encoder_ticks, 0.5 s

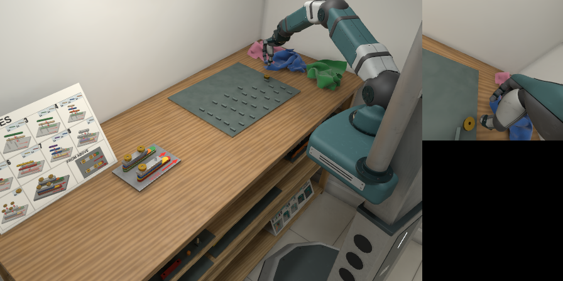R joints 23 68 58 17 0, 761 -275 92, 0 0 -100, 92 -38 0, 21, tips 15 21 124, 15 72 125, 6 43 74. Torso joints 720. Base. Camera -341 923 924, 60 -48 -64, -60 -80 3
2305,2821,2703,2245,2049,21,15,21,124,15,72,125,6,43,74,720,0,0,2048

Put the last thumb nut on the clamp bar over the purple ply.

2304,2826,2751,2193,2049,21,14,21,124,15,72,125,6,43,74,720,0,0,2048
